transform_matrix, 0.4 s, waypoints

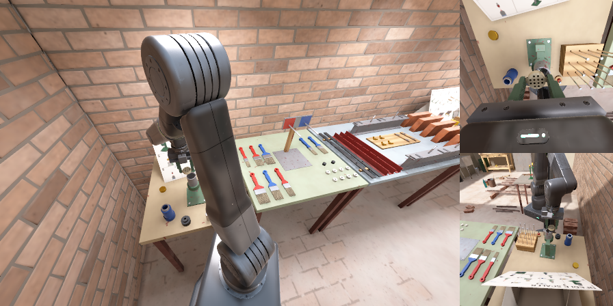R 359 308 238, 0 0 -100, 45 -89 0, 44. Base. Camera -87 16 768, 74 14 -66, 19 -98 0
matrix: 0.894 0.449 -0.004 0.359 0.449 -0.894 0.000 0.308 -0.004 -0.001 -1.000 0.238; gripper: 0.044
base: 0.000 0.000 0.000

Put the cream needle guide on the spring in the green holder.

matrix: 0.902 0.431 -0.005 0.359 0.431 -0.902 0.001 0.293 -0.004 -0.003 -1.000 0.218; gripper: 0.034
